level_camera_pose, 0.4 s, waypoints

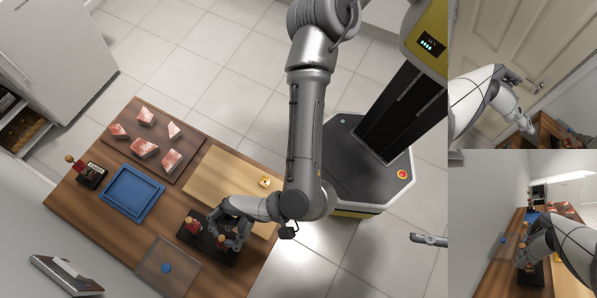R -40 697 91, -44 70 -56, -78 0 62, 5, tips 17 35 122, 18 66 124, 7 47 75, -11 43 67. L 338 594 20, -93 37 -7, -8 -2 100, 104, tips 9 10 133, 25 -112 135, 7 -113 135, -11 -113 131. Camera 834, -4 91 41, 100 5 0
R490674273456570444422500562005t500500500i500500500m500500500r500500500 L585648255407537493492498600104t500500500i500500500m500500500r500500500

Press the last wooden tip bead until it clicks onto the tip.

R490673273456570444422500562006t500499500i500501500m500500498r500500499 L584648255407537493492498600104
